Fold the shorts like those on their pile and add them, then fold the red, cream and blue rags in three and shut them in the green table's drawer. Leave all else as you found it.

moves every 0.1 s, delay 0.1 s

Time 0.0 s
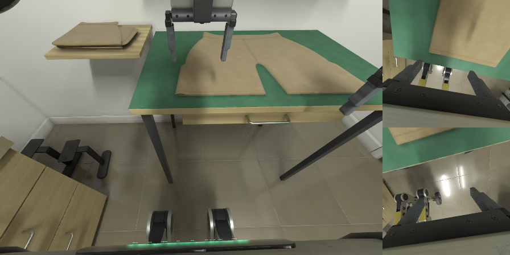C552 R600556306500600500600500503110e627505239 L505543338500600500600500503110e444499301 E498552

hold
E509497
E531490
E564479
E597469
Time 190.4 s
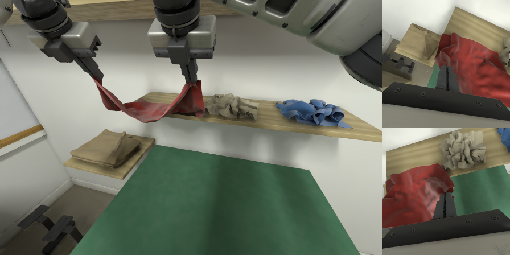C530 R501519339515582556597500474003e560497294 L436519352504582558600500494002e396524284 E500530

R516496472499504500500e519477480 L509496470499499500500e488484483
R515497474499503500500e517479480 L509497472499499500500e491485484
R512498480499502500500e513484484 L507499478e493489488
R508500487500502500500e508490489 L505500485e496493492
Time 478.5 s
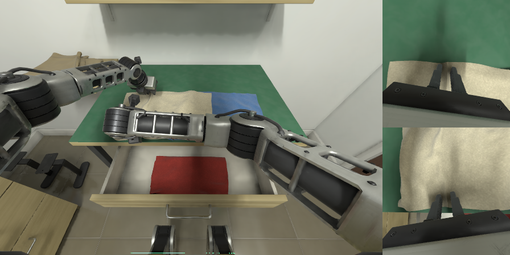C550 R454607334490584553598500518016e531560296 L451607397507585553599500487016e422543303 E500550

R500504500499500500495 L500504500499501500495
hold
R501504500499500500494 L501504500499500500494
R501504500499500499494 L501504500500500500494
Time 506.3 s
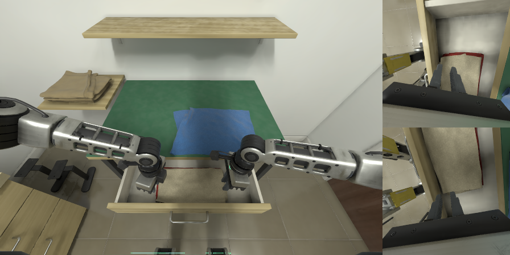C550 R532636294481597487503514599020e607565274 L466636293490599489527513595020e408549295 E500550

R503485505503508500500 L501486502503507500500
R503479508503511501500 L502482502504509500500
R504476512504513501500 L504479503504511500500
R504475515505514501504 L505478504504512500505
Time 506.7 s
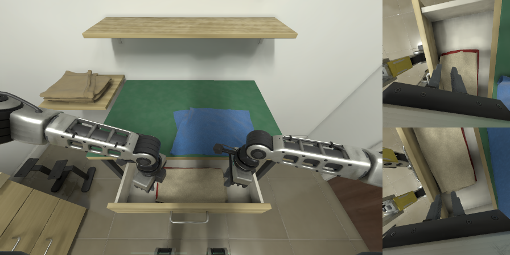C550 R533629297479598494516510598023e609563273 L467630294489599495538509592023e407546295 E500550

R505476517505515501500 L507479504505513500500
R505478518505515501503 L507480504505513501500
R506480518505515501500 L508481505505513501500e507486507
R506481520504515501500 L508483506505512500504e509484507
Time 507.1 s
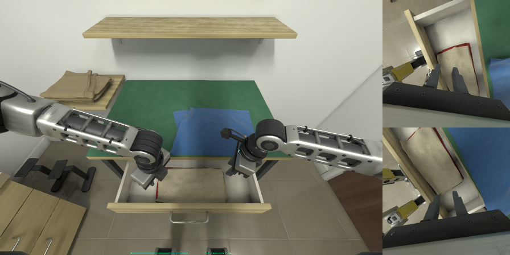C550 R535619304478597506537503593030e613559272 L470621295488599504554503584028e409541297 E500550

R506483522504514501500 L509484506504513501500e510487507
R507485524503514502503 L511485506504514502500
R508485528503514503500 L513486507503515503500
R508485531503514504500 L514487508503515503503
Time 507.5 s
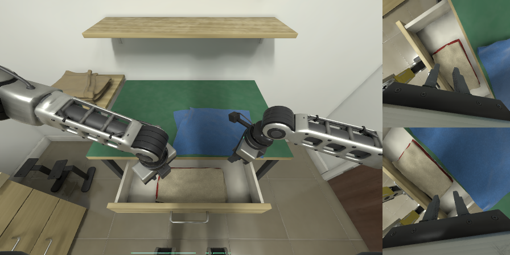C550 R538612314478596516556499583033e614557272 L474614298488598513570499571032e413535300 E500550

R508487533503514503500 L515487509504515502500
R509488535503514503504 L517488510504515502500
R509489537504514503500 L519489511504515503500
R508489538504514503500e495496509 L520489511503515503504
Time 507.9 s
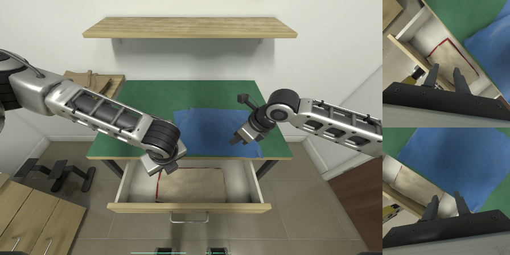C550 R542606329477594525572499569037e614555274 L481609302488597521584499554035e420531304 E500550

R507490539503514503500 L521489512503515502500
R506491539503513503503 L523490513504514502500
R505492539504513503500 L525491514505514502500e524491505
R504491539504513503500 L527490515505515502500e525490504
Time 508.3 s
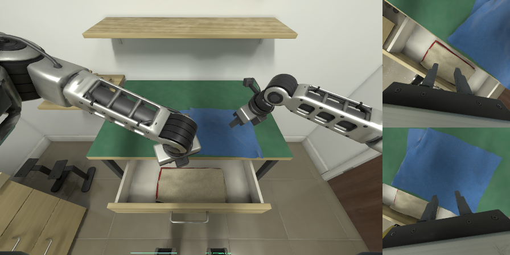C550 R544602345479592533585500553040e610555278 L490605307490595528594500535039e428528306 E500550

R504491540504512502500 L531490516505515501500e525492503
R504492542504511501500 L535490518506514500504e525492503
R503494544505511501500 L538491520506514500500
R503494544505512501503 L541492521506514500500
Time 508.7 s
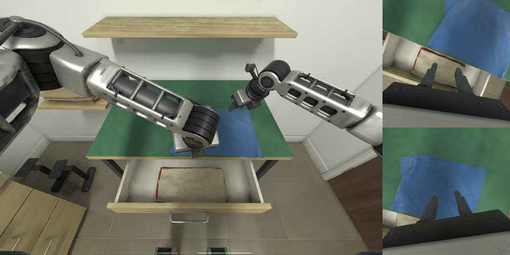C550 R546599363483589542593500538040e604555285 L504601315495593538599499514043e439525308 E500550

R502495542504512502500 L543494520506515500500
R502495541504511502500 L544493521507514500500
R501496538504509501500 L544494520506512500500e530499497
R500498535503508500500 L544496519505511500500e533499495
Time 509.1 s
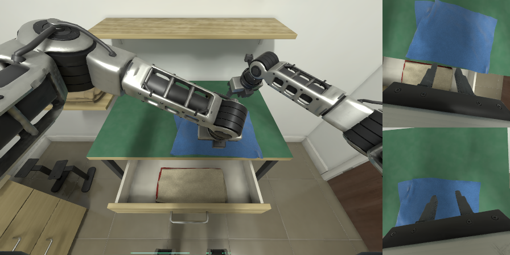C550 R547598380488586549598501522043e594555292 L522598324503589546600500493043e451525308 E500550

R499498531502507500500 L543497519505509499500
R498498527502505500500 L540497517505508499500
R498499520501504500500 L531498513503506499500
R499500513501503500500 L521499508502504499500
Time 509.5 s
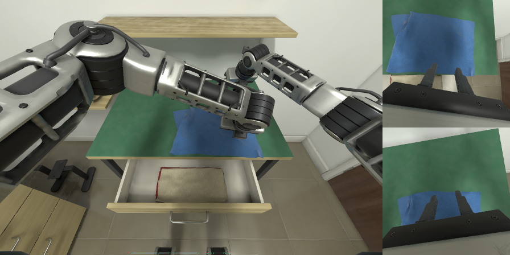C550 R546596393493585552599501513043e583552299 L540596331510586551598501480043e465525306 E500550

R499500506 L510499504
hold
L500500501
L500500501
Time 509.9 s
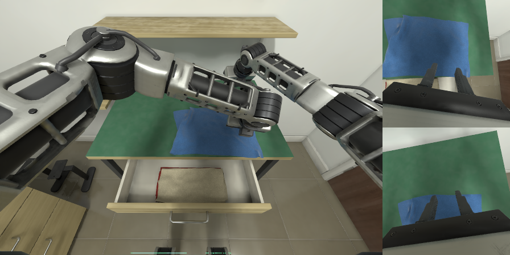C550 R546596395494585553599501511043e579551301 L544596333511585551598500478043e469526304 E500550

hold
hold
R500504500 L500504500
R500511500e501507500 L500511500e500509500
R500519500e501516500 L500519500e500517500
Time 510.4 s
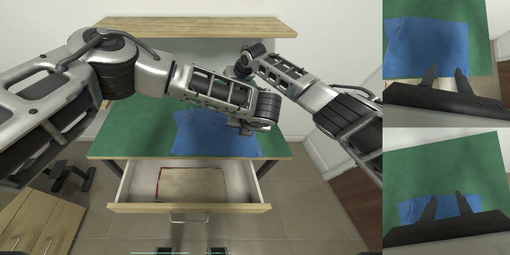C550 R546596395494585553599500511043e579551301 L544596333512585551598500478043e469526304 E500550

R501524500e500522500 L500525500e500523500
R500523500e499521500 L500524500e500522500
R500521500e499519500 L500521500e500520500
R500519500e500518500 L500518500e500518500
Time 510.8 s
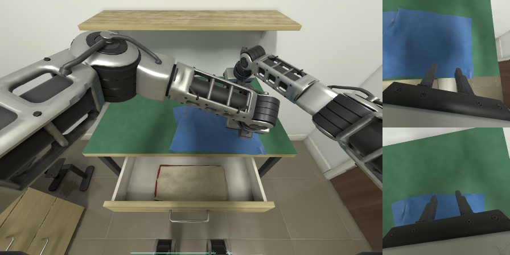C550 R546598395494585553599500511043e579552301 L544598333512585551598500478043e469527304 E500550

R500519500e500519500 L500519500e500518500
R500519500e500519500 L500519500e500518500
R500517500e500518500 L500517500e499518500
R499517500e500517501 L500516500e499517500
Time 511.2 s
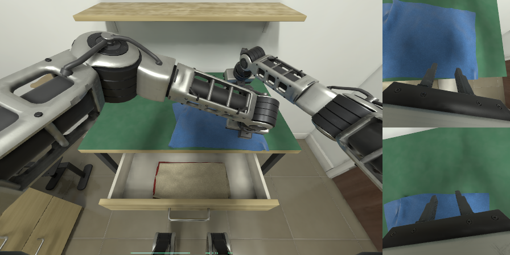C550 R546599395494585553599500511043e579552301 L544598333512585551598500478043e469528304 E500550

R499518500e500519501 L499518500e499518500
R500520500e500521500 L499520500e500520500
R501517500e501519500 L500518500e499519500
R500510500e501514501 L500511500e499513500
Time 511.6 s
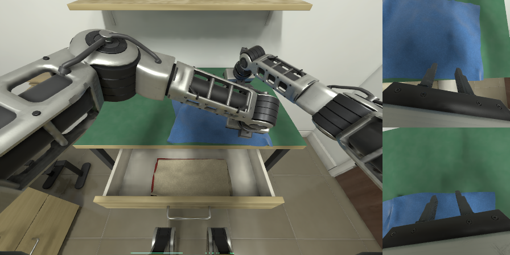C550 R546598395494585553599500511043e579552301 L543598333511585551598500478043e469527304 E500550

R500503500 L500503500
hold
hold
hold
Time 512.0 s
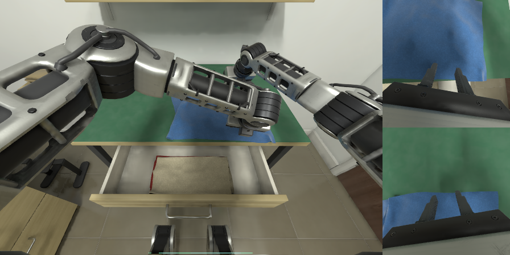C550 R546596395494585553599500511043e580551301 L543596333512585552598500478043e469526304 E500550

hold
R500501500 L500502500
R500503499 L501504499
R501506499 L501505499
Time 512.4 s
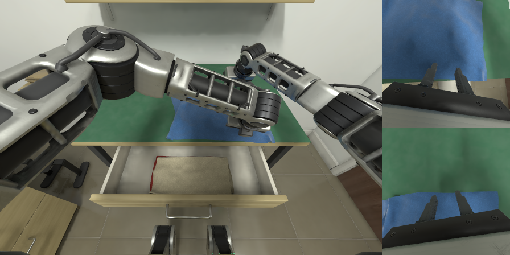C550 R546596395494585553599500511043e580551301 L543596333512585551598500478043e469526304 E500550

R501506499 L501506500
R501506500500500499500 L501506500
R501506499 L501506500
R501507499 L501506499
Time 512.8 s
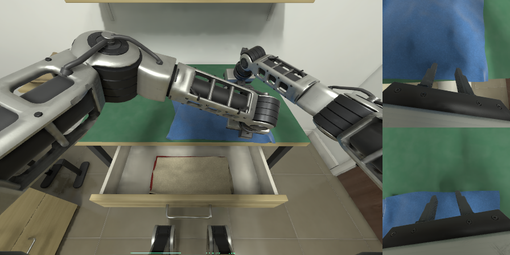C550 R546598395494585553599500511043e580552301 L544598333511585552598500478043e470527304 E500550

R501506499 L501506499
R500506499 L501506499
R500505499 L501506500
R501506500 L501506500
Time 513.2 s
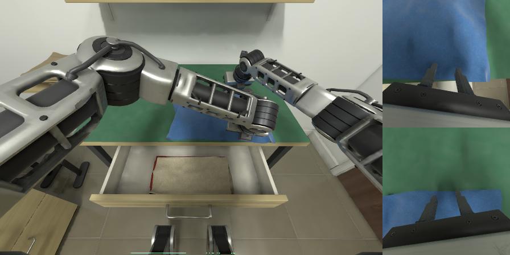C550 R547601395494585553599500511043e580553300 L544601332511585551598500478043e470529304 E500550

R501506500 L501506500
R500506499 L500506500
R500505499 L500505500
R500505500 L500505500
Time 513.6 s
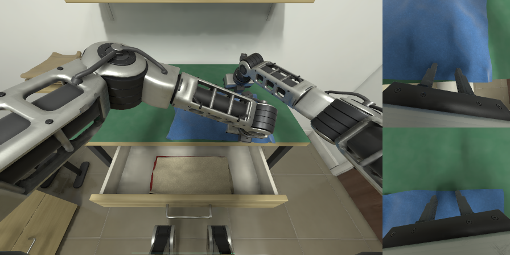C550 R547603394494585553599500511043e580554300 L545603332512585551598500478043e471531304 E500550

R500505500 L500505500
R499505500 L500505500
R500504500 L500504500
R500504500 L500504500
